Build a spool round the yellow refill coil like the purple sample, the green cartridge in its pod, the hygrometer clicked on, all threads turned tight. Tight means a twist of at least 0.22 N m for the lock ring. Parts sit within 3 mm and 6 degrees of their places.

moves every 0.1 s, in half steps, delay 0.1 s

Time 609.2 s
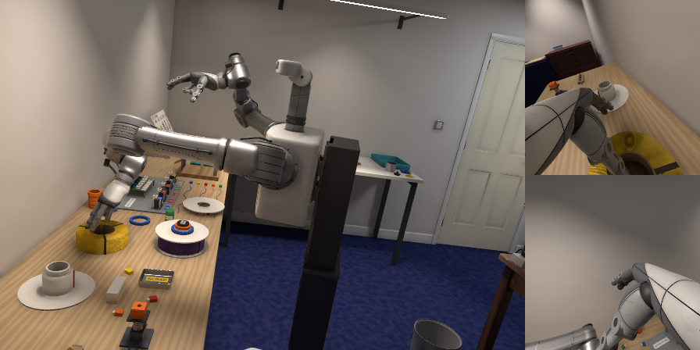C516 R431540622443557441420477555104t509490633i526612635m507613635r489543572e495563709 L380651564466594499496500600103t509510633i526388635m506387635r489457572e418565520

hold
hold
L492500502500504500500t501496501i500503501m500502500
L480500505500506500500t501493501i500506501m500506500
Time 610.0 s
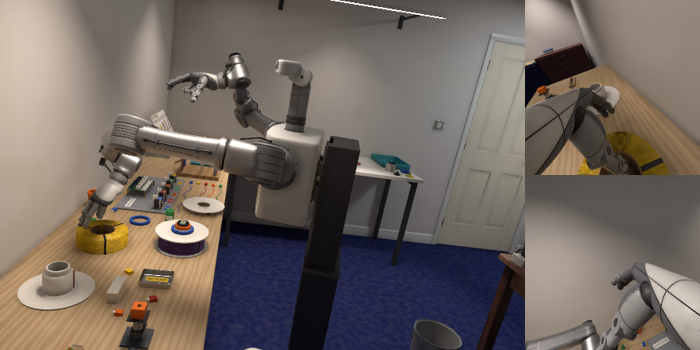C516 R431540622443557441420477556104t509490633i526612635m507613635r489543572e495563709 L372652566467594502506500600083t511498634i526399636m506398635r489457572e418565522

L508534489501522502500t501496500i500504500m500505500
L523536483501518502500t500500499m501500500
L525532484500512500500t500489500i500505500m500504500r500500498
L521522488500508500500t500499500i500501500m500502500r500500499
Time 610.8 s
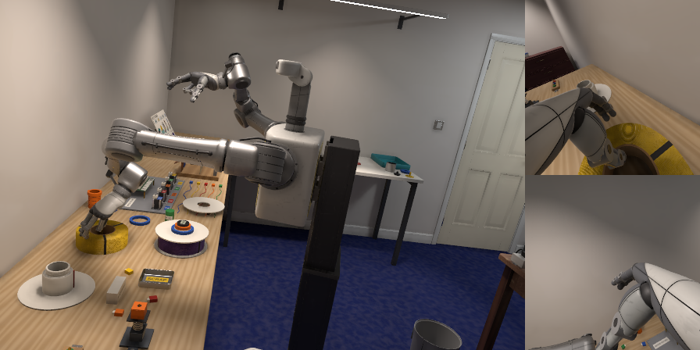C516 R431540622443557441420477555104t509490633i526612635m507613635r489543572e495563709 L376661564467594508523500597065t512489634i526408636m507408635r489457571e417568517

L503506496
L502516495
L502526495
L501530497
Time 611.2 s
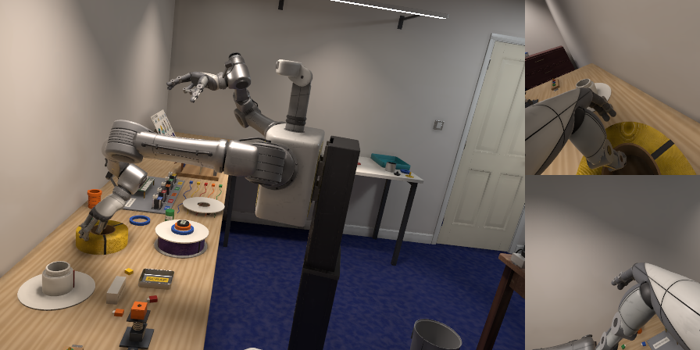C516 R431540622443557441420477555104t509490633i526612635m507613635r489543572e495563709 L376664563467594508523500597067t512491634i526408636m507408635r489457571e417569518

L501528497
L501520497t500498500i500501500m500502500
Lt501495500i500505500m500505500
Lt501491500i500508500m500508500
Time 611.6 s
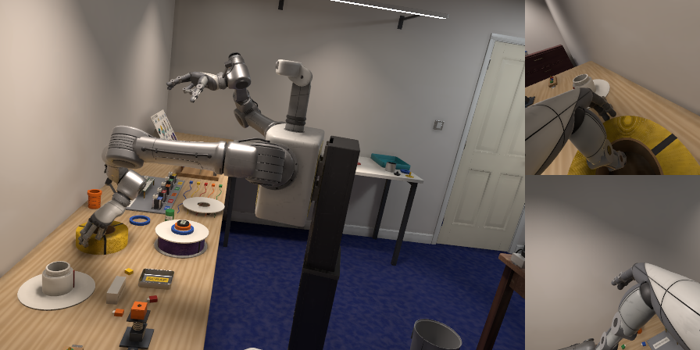C516 R431540622443557441420477556104t509490633i526612635m507613635r489543572e495563709 L376669563467594508523500597065t512490634i526408636m507409635r489457571e417573519

Lt502490500i500510500m500510500
Lt502489500i500511500m500511500
Lt502490500i500511500m500511500
Lt501495501i500501500m500501500
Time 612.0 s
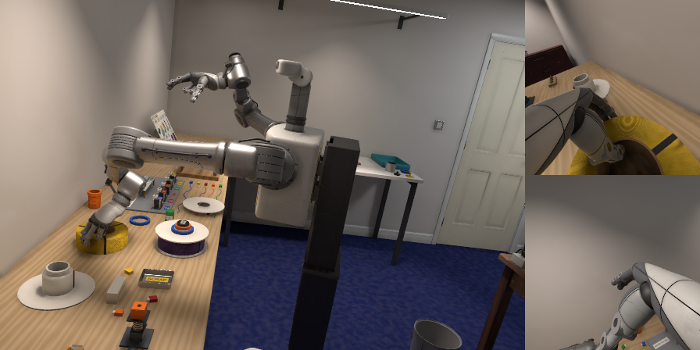C516 R431540622443557441420477555104t509490633i526612635m507613635r489543572e495563709 L376669563467594508523500597043t514479634i526419636m507420636r489457571e417573519

L502500499t501485497i499508498m500507497r500500498
Lt503467489i498517495m499516493r500500497
Lt505455481i497526492m499524490r500500497
L502498499500502500500t505456482i497525493m499523491r500500497
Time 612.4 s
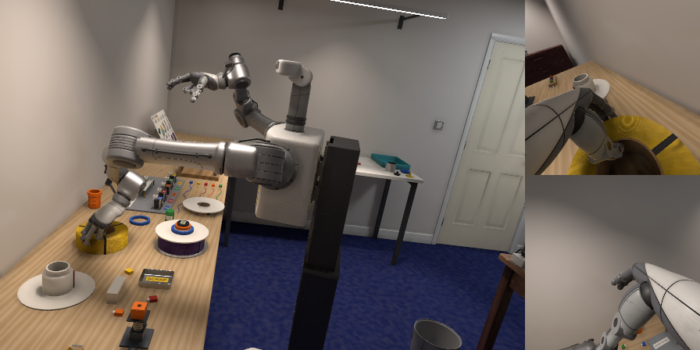C516 R431540622443557441420477555104t509490633i526612635m507613635r489543572e495563709 L376669563467594508523500597039t514476634i526420635m507421635r489457569e417573519

L499498498500508500500t505455481i497527492m499525491r500500497
L493498499501518502500t505455481r500500497
L483498501501534502500t505455480r500500497
L474498506500548500500t505454480r500499497
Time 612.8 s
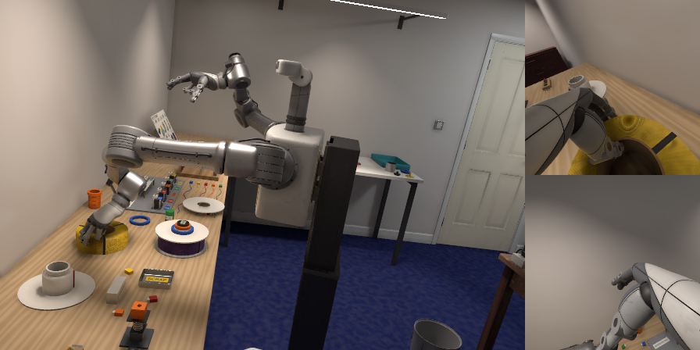C516 R431539622443557441420477555104t509490633i526612635m507613635r489543572e495563709 L375669564467594511531500595039t514476634i526421635m506422635r489457565e417572518

L470498512500562500500t505455481m500524491r500499497
L467498515500572500500t505455481r500499497
L470498521500576500500t505456482i497526493m500523492r500499498
L472498524501578502500t504457483i497525493
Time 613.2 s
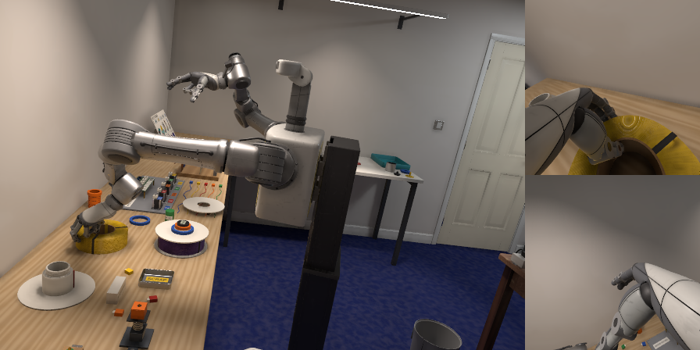C516 R431540622443557441420477555104t509490633i526612635m507613635r489543572e495563709 L368669567476594524569500572039t514476634i526421635m506422635r489455562e417568512

L477498531501578502500t504458483m500522492r500498499
L480498533501576502500t504458483i498524493
L486498535500576500500t504459484m500521492e502488486
L492500535502574499500t504459484e502486499
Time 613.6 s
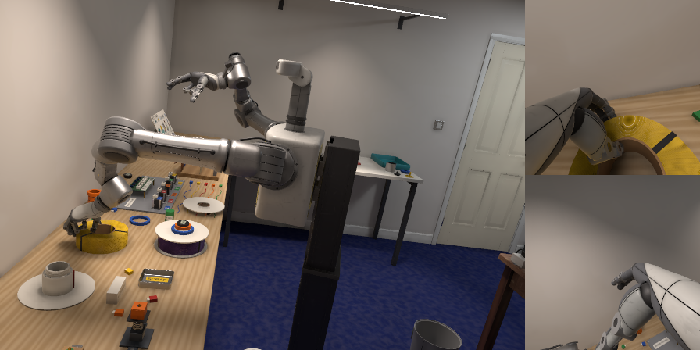C516 R431539622443557441420477555104t509490633i526612635m507613635r489543572e495563709 L364669574489594532595500532039t514477634i526421635m506422635r489454560e417565505

L496498529503560501500t503459484i497523494e500492509
L500498520501542502500t503459484m500521493
L502500514500532500500t503459484
L508502516502530499500t503458484i498524494e501482548
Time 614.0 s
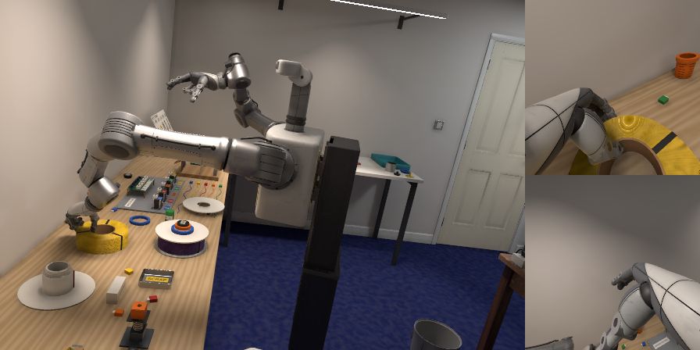C516 R431540622443557441420477556104t509490633i526612635m507613635r489543572e495563709 L363669580504594533599500488039t514477634i525421635m506422635r489453560e417562506

L509504515502530499500t503458484e507460596
L505500520501538502500t503458484e517454636
L505498524502548504500t503459484i498523494e520476623
L512498521500544500500t503460485m499520493e514498577
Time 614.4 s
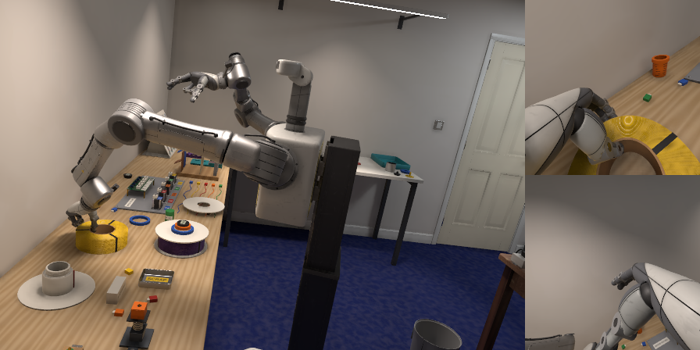C516 R431540622443557441420477556104t509490633i526612635m507613635r489543572e495563709 L364669585512594533593501464039t514477634i526421636m507422635r489453560e419555521

L510498511498532501500t503461485i497522494e506508532
L505498502498518501500t502462486e502510514
Lt502462486m500519493
Lt502461486i498522494
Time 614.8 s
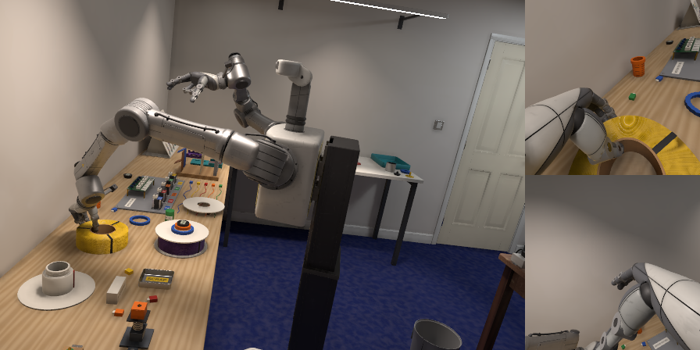C516 R431540622443557441420477555104t509490633i526612635m507613635r489543572e495562709 L365669587518594529585500447039t514477634i525421636m506422635r489453560e420554531

Lt502461486m500520493
Lt502465488i498520495m500518494
Lt500483497i499509499m500508498
Lt500501500i499500500m499500500
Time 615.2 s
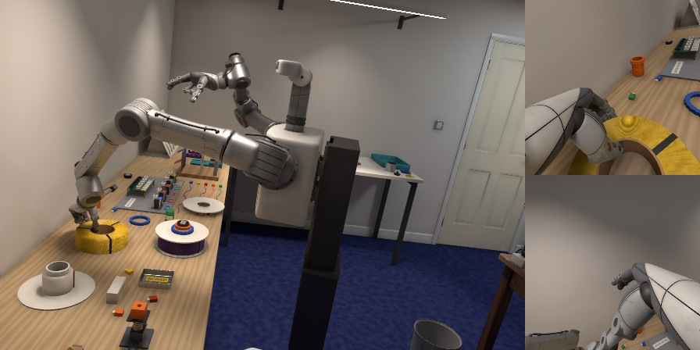C516 R431540622443557441420477556104t509490633i526612635m507613635r489543572e495563709 L365669587518594529585500447039t514477634i526421636m507422635r489453560e420554531

Li500499500m500499500
Li500499500
Lt500499500i500499500m500499500
Lt500501500i500498500m500498500
Lt499505500i500494500m500494500r500501502
Lt499508500i500492500m500492500r500502505
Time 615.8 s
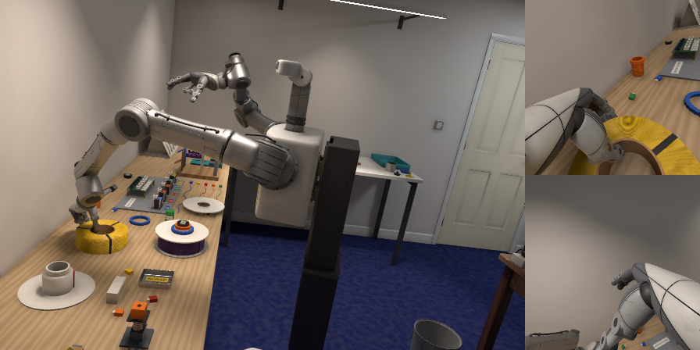C516 R431540622443557441420477555104t509490633i526612635m507613635r489543572e495563709 L365669587518594529585500447045t514480634i525418636m506420636r489453560e420554531

Lt499506500i500495500m500494500r500503507
Lt500502500i500499500m500498500r500502507
L504498498t500499500i500502500r500501505
Lr500500504
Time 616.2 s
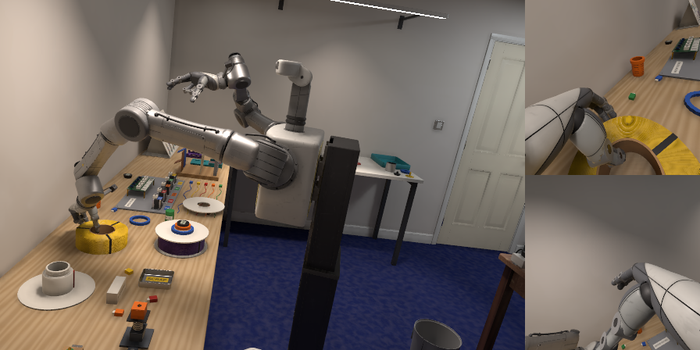C516 R431540622443557441420477555104t509490633i526612635m507613635r489543572e495563709 L365669587518594529585500447058t512487634i525412636m506412636r489456566e420554531

R503494496 L503494496
R503488496 L503488496t500501500i500499500m501499500
R497484495 L501478493t499504500i500495500m501496500e501488493
R491484491501498497500 L499468485502498499500t499507500i500492500m500493500e502478486
